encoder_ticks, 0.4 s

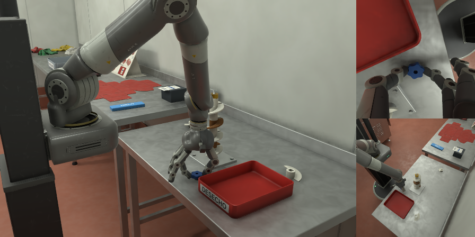R joints 51 48 44 129 -78 39 -116, 446 -70 28, -2 1 -100, -89 45 2, 34, tips 0 -30 175, 30 94 176, 0 28 178, -30 94 176. Torso joints 741. Camera -141 -956 610, 47 82 -33, 86 -50 -1
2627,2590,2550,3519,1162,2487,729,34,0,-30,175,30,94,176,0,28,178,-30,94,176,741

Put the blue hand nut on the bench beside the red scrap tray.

2621,2592,2543,3519,1153,2482,740,20,0,-17,172,30,94,176,0,7,171,-30,94,176,741
